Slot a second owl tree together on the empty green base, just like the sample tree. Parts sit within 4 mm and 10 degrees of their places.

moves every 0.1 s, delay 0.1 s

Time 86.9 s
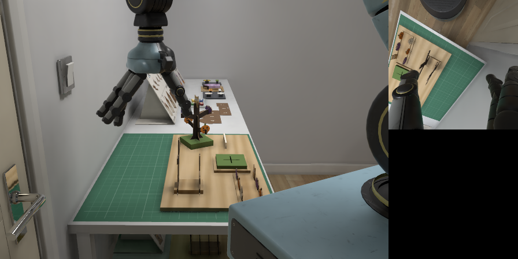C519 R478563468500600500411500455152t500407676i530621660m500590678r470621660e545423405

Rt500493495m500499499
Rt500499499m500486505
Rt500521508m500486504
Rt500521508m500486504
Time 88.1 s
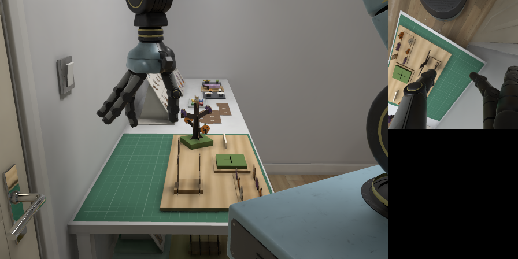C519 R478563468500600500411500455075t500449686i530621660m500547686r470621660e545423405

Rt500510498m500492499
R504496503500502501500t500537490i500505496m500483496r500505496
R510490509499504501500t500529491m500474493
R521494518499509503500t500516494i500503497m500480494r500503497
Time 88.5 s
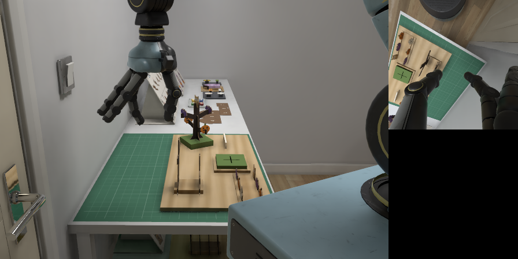C519 R480560470499600499409499459020t500479679i530625657m500522681r470625657e547423404

R532506528498514504500t500503495m500492496
R538518533498516505500
R538526534499516506500
R536532531499515506500
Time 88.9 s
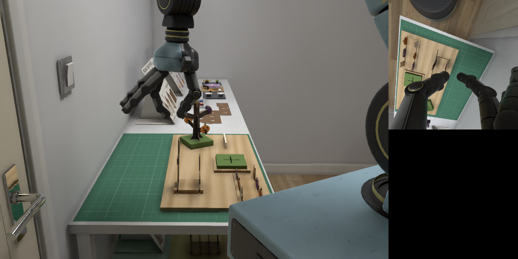C519 R496569484491600498402491482017t500479676i530625657m500519678r470625657e553425411

R533537528500514505500
R528542525500512504500
R522545520500510503500
R516541514501507502500
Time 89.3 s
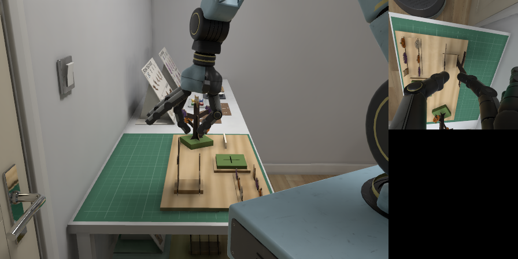C519 R507587494485599499401485499017t500479676i530625657m500519678r470625657e556433425

R508532507
R503519501501501501500
R500508500
hold
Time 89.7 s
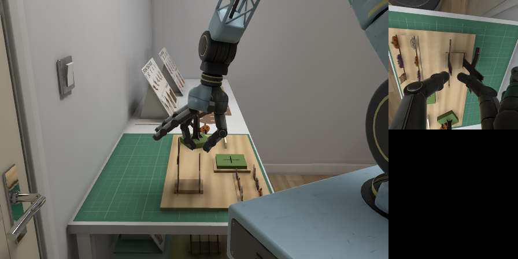C519 R508594495484599500401484501017t500479676i530625657m500519678r470625657e557437431

hold
hold
hold
R501501500
R501508499t500503500m500496500
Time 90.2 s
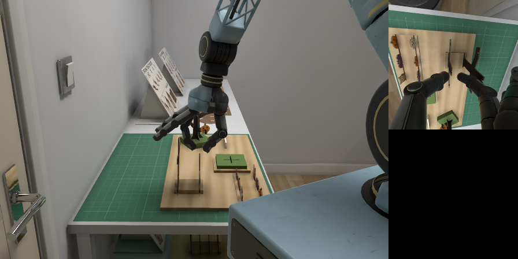C519 R508594495484599500401484501017t500479676i530625657m500519678r470625657e557437431

R500515499t500504500m500495500
R500516499500499500500t500504500m500495500
R500513500t500504500m500495500
R500508500t500504500m500495500
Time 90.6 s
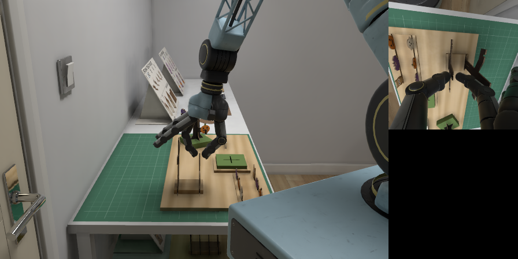C519 R508601495484599500401484500007t500483676i530625657m500513678r470625657e556440434

R500505500t500504500m500495500
Rt500504500m500495500
Rt500504500m500495500
Rt500503499i500499501m500494498r500499501
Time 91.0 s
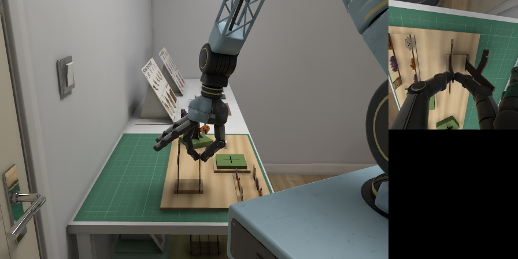C519 R508601495484599500401484500000t500487676i530625657m500510679r470625657e556441435

R500498500t500510495i500494505m500483491r500494505
R500489500t500517491i500493506m500472483r500493506
R501476500t500520489i500493506m500469481r500493506
R503463504t500520490i500492506r500492506
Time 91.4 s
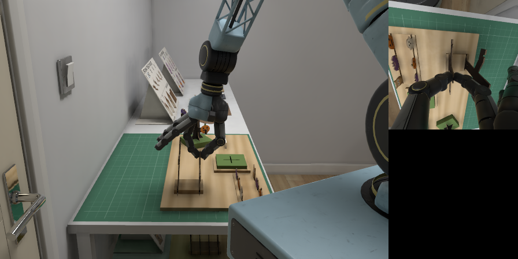C519 R508597495484599500401484500000t500488675i530619662m500508677r470619662e557438432

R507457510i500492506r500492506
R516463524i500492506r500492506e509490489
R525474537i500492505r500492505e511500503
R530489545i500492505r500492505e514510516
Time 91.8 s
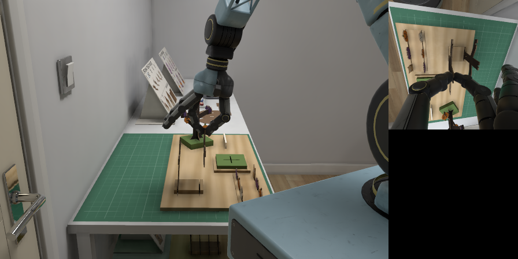C519 R514581505484599500401484500000t500488675i530610669m500508677r470610669e561434428

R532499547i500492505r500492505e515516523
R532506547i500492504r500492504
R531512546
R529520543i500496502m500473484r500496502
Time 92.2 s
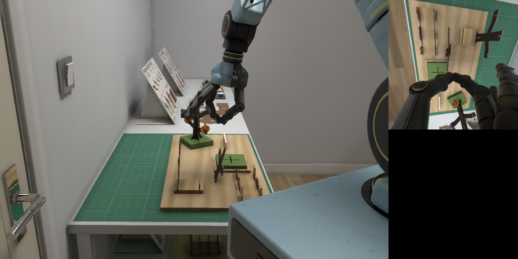C519 R529584527484599499401484500000t500490674i530599674m500505676r470599674e567443439

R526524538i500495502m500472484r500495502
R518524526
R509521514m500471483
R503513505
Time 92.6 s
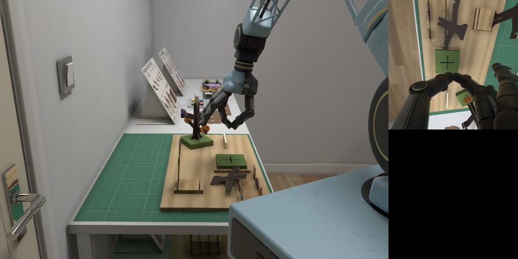C519 R535593537484599499401484500000t500490674i530595676m500506677r470595676e571453450

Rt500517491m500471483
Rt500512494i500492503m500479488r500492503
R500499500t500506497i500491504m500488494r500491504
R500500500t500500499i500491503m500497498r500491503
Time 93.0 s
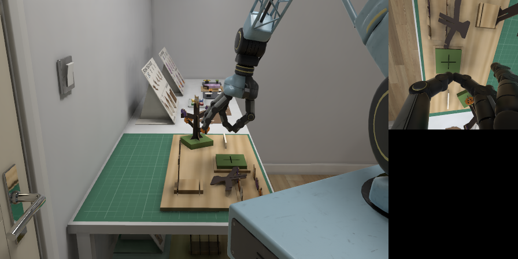C519 R535594538484599500401484500000t500489674i530589678m500506677r470589678e571454450

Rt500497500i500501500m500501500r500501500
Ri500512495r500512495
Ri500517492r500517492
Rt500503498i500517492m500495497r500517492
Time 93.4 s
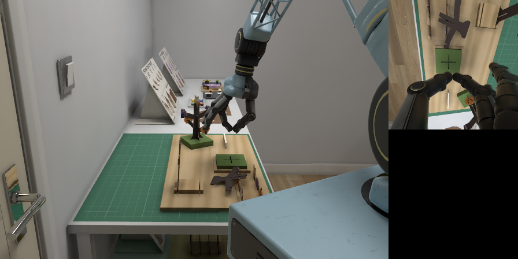C519 R536594538484599500401484500000t500486675i530596676m500508677r470596676e571454450

Rt500495501i500529481m500504501r500529481
Rt500496501i500518489m500503502r500518489
Rt500490504i500515489m500513505r500515489
Rt500469509i500506495m500537509r500506495
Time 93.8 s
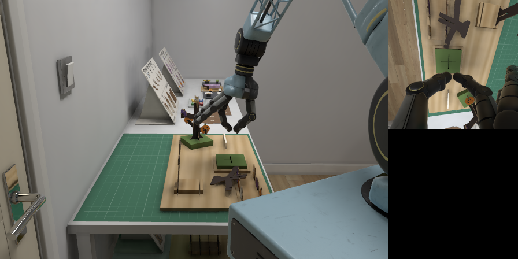C519 R536594538484599500401484500012t500480677i530622660m500515680r470622660e571454450

Rt500440506m500565504
Rt500438501m500558500
Rt500450494m500547492
Rm500526493
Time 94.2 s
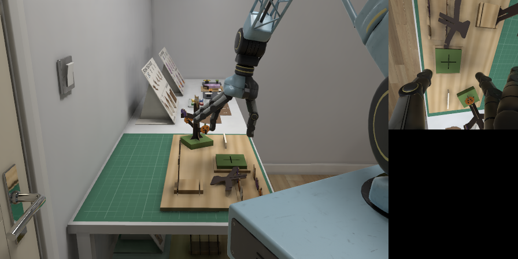C519 R536594537484599500401484500142t500417680i530625657m500582682r470625657e571454450

Rt500484493m500514495
Rt500491496
Rt500496497m500505497
Rt500495497m500497501
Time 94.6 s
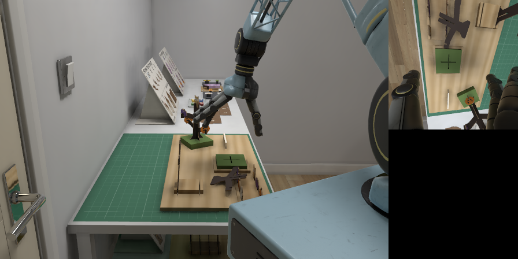C519 R536594537484599500401484500152t500407676i530625657m500593678r470625657e571454450

Rt500510504m500486505
Rt500513505m500486505
Rm500486504
Rm500486504
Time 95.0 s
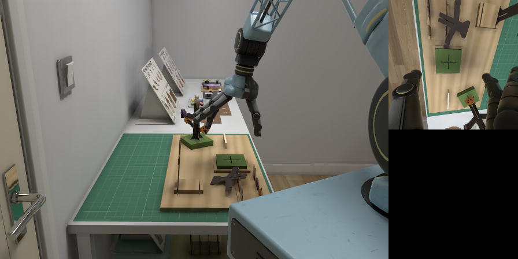C519 R536594537484599500401484500139t500417679i530625657m500579682r470625657e571454450

Rt500506502m500487503
Rt500505501m500490502
Rt500505501
Rt500504501m500496500
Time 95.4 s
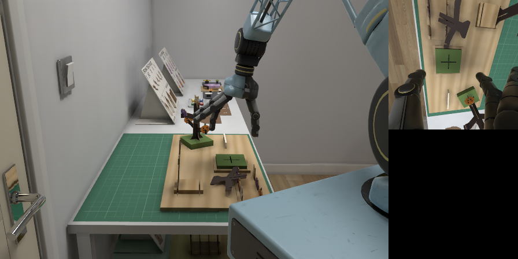C519 R536594537484599500401484500120t500423681i530625657m500566685r470625657e571454450

Rt500505501m500496500
Rt500505501m500496500
Rm500496499
R500499499t500493496m500523493
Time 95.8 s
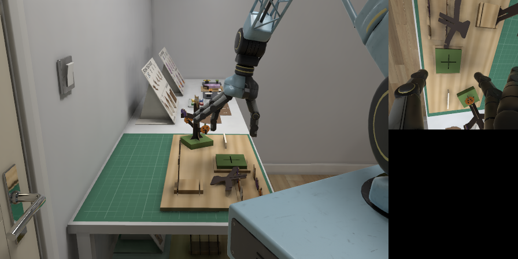C519 R536594537484599500401484500111t500427682i530625657m500561685r470625657e571454450

R501494497500496499500t500492494m500521493
R501489493499491499500t500496494m500514494
R502491487498486499500t500503496m500499497
R503497483498482498500t500508498m500492499
